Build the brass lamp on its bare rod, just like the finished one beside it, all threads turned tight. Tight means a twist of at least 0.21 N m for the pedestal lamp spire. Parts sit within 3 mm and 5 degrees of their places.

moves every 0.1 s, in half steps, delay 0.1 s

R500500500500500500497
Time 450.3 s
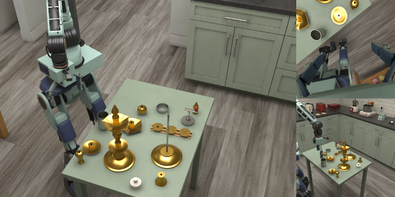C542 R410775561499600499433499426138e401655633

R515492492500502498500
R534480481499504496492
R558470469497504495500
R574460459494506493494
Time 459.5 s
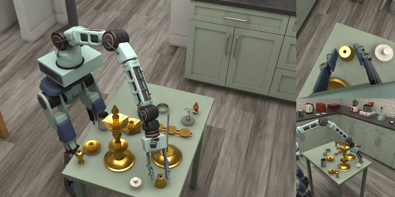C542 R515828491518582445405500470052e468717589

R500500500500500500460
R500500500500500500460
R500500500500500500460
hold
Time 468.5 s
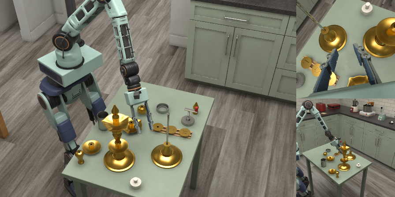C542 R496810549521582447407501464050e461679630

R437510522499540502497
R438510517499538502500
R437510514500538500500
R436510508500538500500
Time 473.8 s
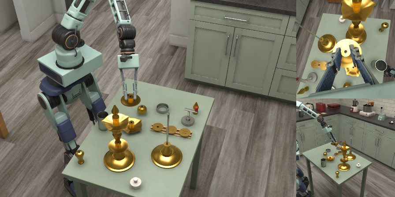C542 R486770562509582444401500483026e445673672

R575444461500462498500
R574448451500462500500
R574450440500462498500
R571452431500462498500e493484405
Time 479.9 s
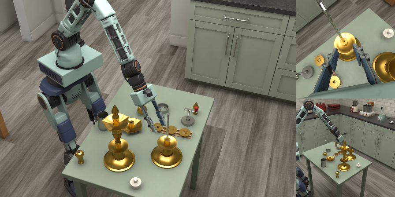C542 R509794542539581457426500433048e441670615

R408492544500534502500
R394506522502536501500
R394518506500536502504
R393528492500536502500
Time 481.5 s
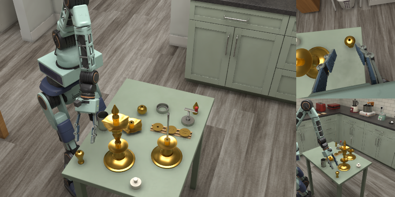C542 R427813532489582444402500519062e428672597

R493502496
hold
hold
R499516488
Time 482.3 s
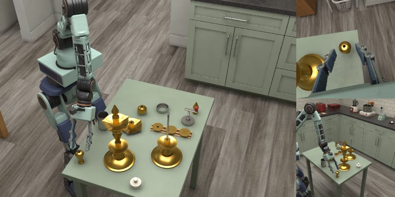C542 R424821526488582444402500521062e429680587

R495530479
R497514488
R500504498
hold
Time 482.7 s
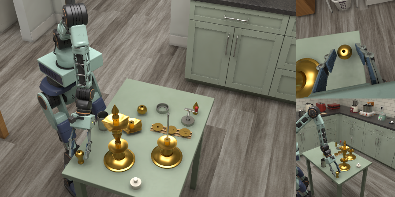C542 R423826522488582444402500521062e429684583

R500500500
R500500498500500500460
R500500500500500500460
R500500500500500500460
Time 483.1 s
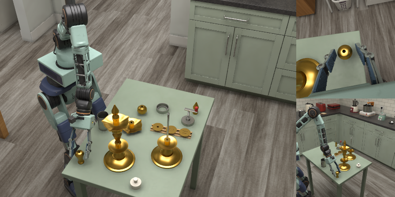C542 R423826522488582444402500521056e429684583

R500500500500500500460
R500500500500500500460
R500500500500500500490
R500500500502500500490
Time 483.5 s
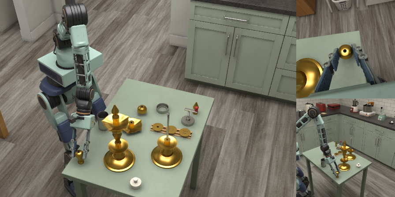C542 R423826522488582443402500521040e429684583

R500500500502500500490
hold
hold
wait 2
R500476500
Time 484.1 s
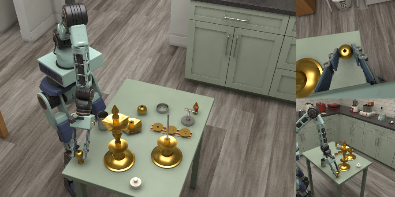C542 R423826522488582444402500521040e429683583

R501448498
R507426486498496500500
R513418476498490500500
R519410462500486500500
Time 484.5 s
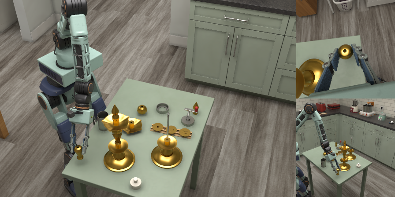C542 R425812520490582444402500517040e428674594

R523406453500484500500
R526406448498482500500
R528408448498480500500
R526406448498480500500
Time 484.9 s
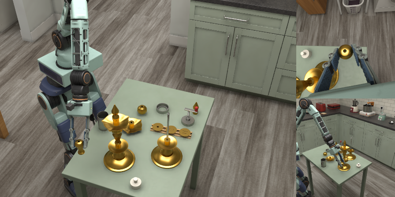C542 R430792509498582443400500504040e431668607

R526406448498480500500
R531408449498480499500
R536410456498480500500
R547412464498478500500
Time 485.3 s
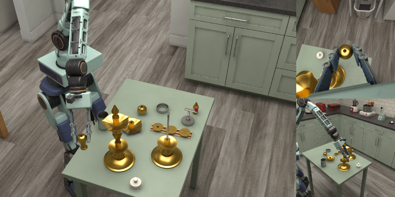C542 R437772498507582444401500488040e433667612

R560414475498476499500
R571422486498474499500e498494515
R583434502500474500500
R593450516500474500500
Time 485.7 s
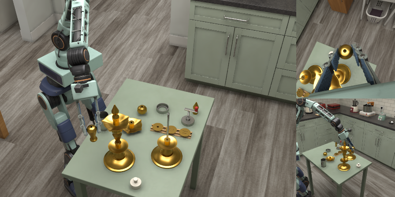C542 R452755495517582446405500469040e433665615

R598462527498476499500
R596474538498478499500
R598482546500478500500
R597490548500478500500
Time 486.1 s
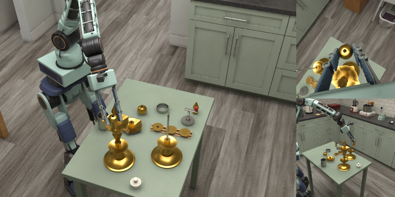C542 R474749503526582449412499453040e433664619

R597494548500480498500
R595494550500482498500
R596494552500480500500
R593494551500480500500
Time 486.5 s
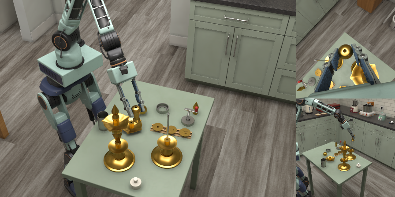C542 R495748514534582453420499441040e436665623

R593494549502480500500e526510512
R593494551502480500500
R593492549500482498500
R574494539500486498500
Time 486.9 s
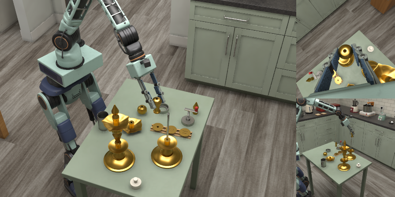C542 R515747525540582459429500430040e442667625

R553494530500488498500
R529498516
hold
hold
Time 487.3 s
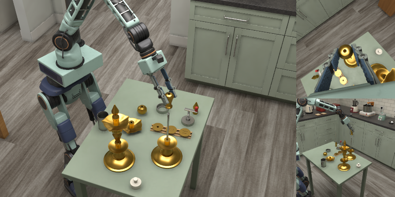C542 R523746529542582461433500426040e444668626

hold
hold
R498520500
R496542501
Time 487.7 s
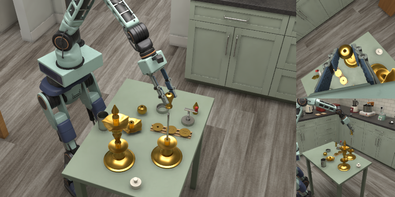C542 R523748529543582462433500426040e444668625

R498544500
R499532502
R500522502
R500516500
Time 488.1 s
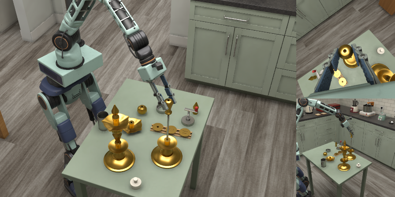C542 R523756529543582461433500426040e445669624

hold
R498500500
hold
hold
R500520500
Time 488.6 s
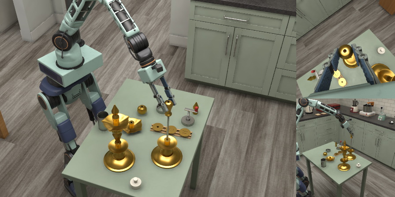C542 R523757529543582461433500426040e445669624

R500546500
R500572500
R498584499
R496596501500500502490
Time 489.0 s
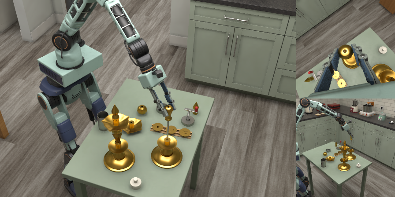C542 R523768529543582461433500426038e448672619

R494596500500500502490
R494588500500500500490
R494576500
R493558498
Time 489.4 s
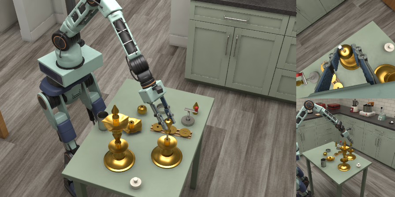C542 R523788529543582462433500426038e451678610

R495538497
R495524497
R495516497
hold
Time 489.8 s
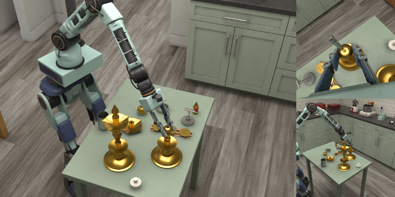C542 R523796530543582462433500426038e451680606

hold
R495498497
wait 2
R495500497
R495502497
R495502497
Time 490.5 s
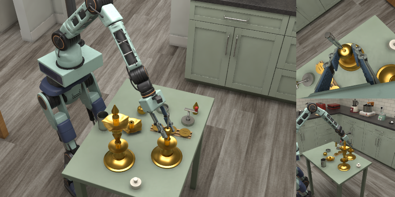C542 R523797530543582462433500426038e451680605

hold
R495500497
hold
R500498500
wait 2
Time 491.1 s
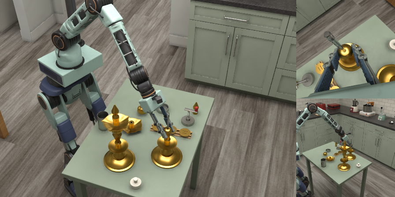C542 R523797530543582462433500426038e451681606

hold
R498500500500500500522
hold
R500500500
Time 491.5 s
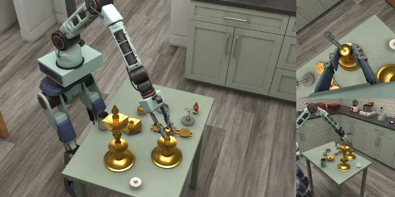C542 R523797529543582461433500426044e451681605

hold
hold
hold
R486480510
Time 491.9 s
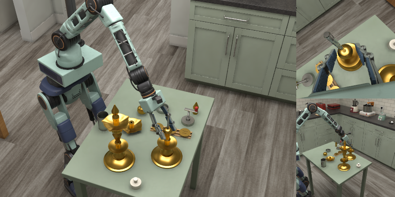C542 R523797529543582462433500426060e451681606

R472458521
R461448543500504500500
R460458562500510500503
R466490577500516502500
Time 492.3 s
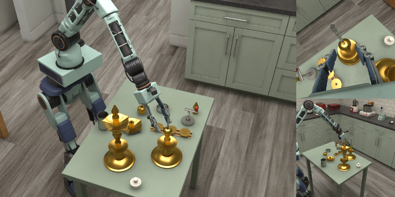C542 R516788538542581460430500428061e445671616

R470526588500520502504
R473544591500524502500
R471544592500524502500
R472542594500524502500
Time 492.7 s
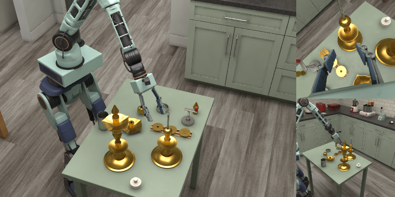C542 R510795558535582454420500440065e449670632

R472544594500524500503
R473542591500524500500
R471542590500524502500
R475542589500522502500
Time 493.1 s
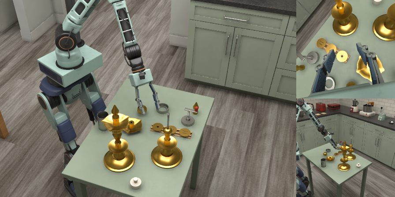C542 R503804578526582449410501456068e456675656

R476540586499520502504
R475540589500520500500
R478538594500522500500
R476540593500522500500
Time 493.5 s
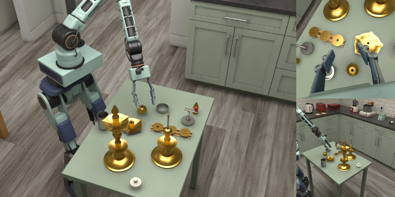C542 R498813597517582446404501472072e456698695

R476540593498522500500
R480528561500516500500
R493510520500506502500e490506511
R498504500502502501503e509470479
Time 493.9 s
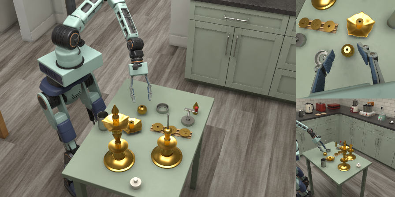C542 R494818610510582443402500482072e447713713

R497508513502504500500e497490497
R490516533500508500500e478524526
R491514531e476530529
R495506514e489514513
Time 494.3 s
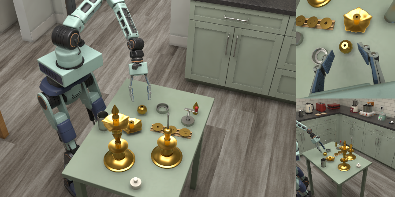C542 R492820615508582443401500486075e444716715

Re498500500
hold
R500500500500502500500
hold
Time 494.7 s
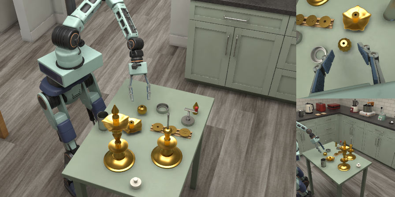C542 R492821615508582443401500487075e444716716

hold
R503516489
R506532476
R507542469
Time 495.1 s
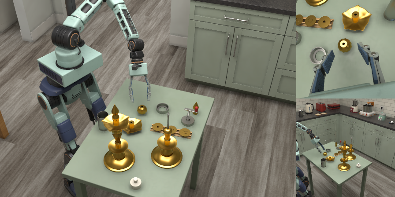C542 R493824613508582443401500487075e448717713

R503542470
R502538475
R503528481
R501514489
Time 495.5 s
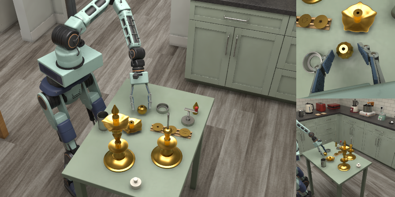C542 R494832607508582443401500487075e457718707

hold
R500500500
hold
R500500500500500500460
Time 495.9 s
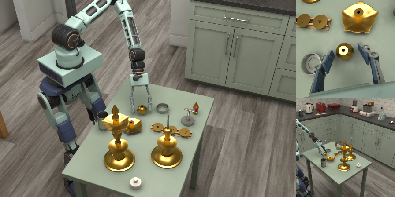C542 R494833607508582443401500487075e458718706

R500500500500500500460
R500500500500500500460
R500500500500500500460
R498500500500500502460
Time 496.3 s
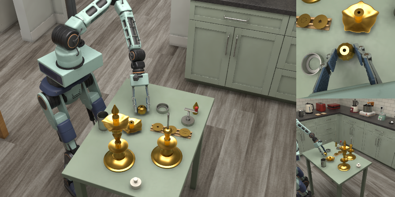C542 R494833607508582443401500487052e458718706

R498500500500500502490
R500500500500500500490
R500500500500500500490
hold
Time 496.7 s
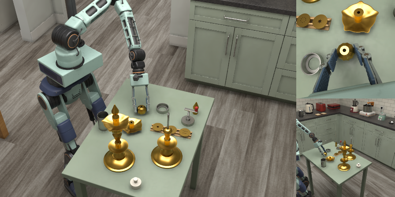C542 R494833607507582443401500487052e458718706

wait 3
R500476498
R503448495500498500500
R508428482500494500500
R514420464500490500500
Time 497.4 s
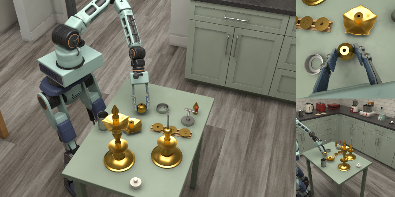C542 R494826606508582443401500485052e455712705

R521418443500486500500
R524418432500482498500
R525418428500482498500
R527418427500482500500
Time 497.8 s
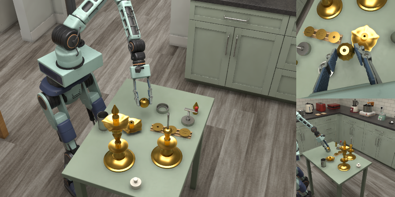C542 R499808593515582445403500474052e456692689

R528420429498480500500e491440430
R528420429498480499500
R526420430498482499500
R527418427500482500500
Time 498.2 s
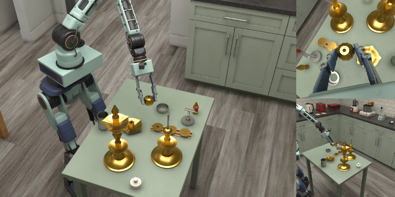C542 R505790578523582448408500460052e453679673

R528420429500480500500
R528420429500480498500
R527420427498480499500
R529424427498480499500
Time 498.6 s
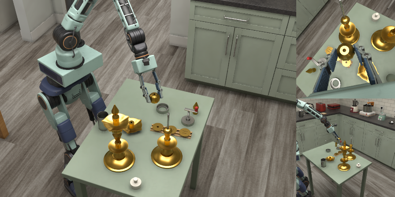C542 R510773561530582452415500447052e448671658

R531428424500480498500
R531430418500480498500e501494432
R532440412500480498500e513504427
R532456414498478499500e518512423
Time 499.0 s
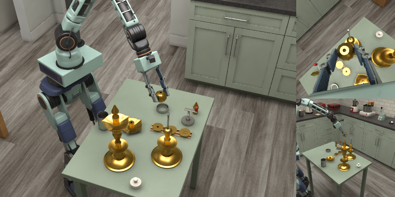C542 R517757544537582457424500435052e449669642

R529476425498482499500e518518432
R521496445500488498500e516518447
R514504472
hold
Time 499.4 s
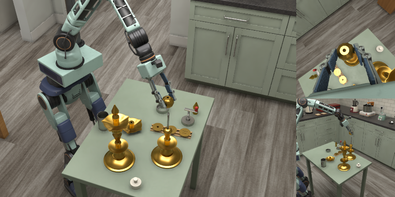C542 R522753529542582462432500426052e453673630

hold
R499498502
R498502500
R499520502
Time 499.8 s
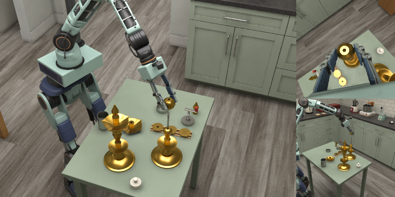C542 R523754529542582461432500426052e453673630

R501538506
R501540504
R499530502
R499520502
